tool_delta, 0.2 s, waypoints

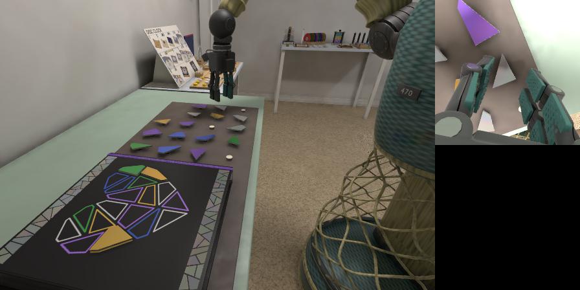R 15 264 843, 0 100 0, 81 0 58, 48. Camera 1110, 0 50 87, 100 0 0

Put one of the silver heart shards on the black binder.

R501500506500500500500
